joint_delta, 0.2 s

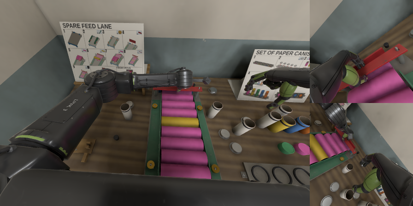R joints 126 97 -105 127 95 -72 8, 362 -351 293, 0 0 -100, 91 41 0, 70, tips 15 4 124, 24 89 125, 6 90 125, -10 40 66, -21 39 59. L joints 76 -2 -92 76 33 -78 85, 555 -108 115, 12 0 -99, -99 0 -12, 25, tips 15 -26 124, 24 -66 126, 7 -66 125, -10 -42 56, -22 -41 51. Torso joints 468. Base. Head 3 55. Camera 95 0 606, 57 3 -82, 5 -100 0

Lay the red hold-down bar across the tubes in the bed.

R500500500500500500500501t500500500i500501500m500500500r500500500l500500500 L500499502496506500495487t500501500i500499500m500499500r500500500l500500500 B500500500
